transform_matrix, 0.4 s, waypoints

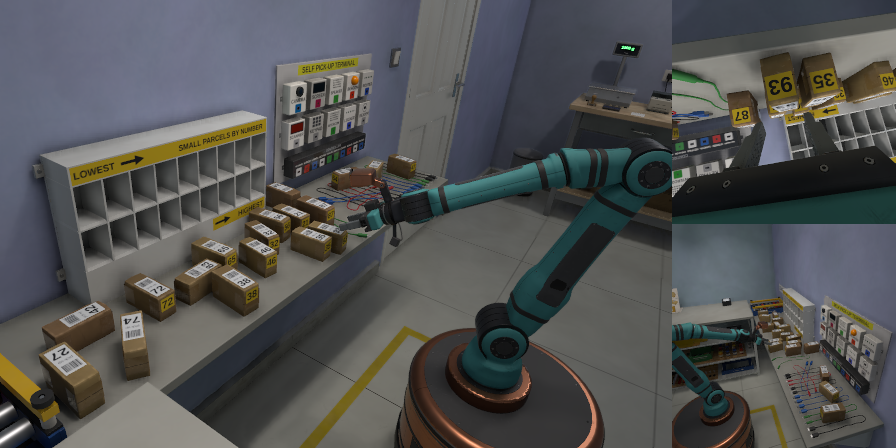R 563 -26 100, 86 -18 -48, 21 98 0, 54. Base. Camera 386 1201 728, 15 -88 -46, -97 -21 9
matrix: -0.470 0.207 0.858 0.563 0.099 0.978 -0.182 -0.026 -0.877 -0.001 -0.480 0.100; gripper: 0.054
base: 0.000 0.000 0.000

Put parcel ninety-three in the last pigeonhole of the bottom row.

matrix: -0.471 0.205 0.858 0.562 0.099 0.979 -0.180 -0.020 -0.877 0.000 -0.481 0.099
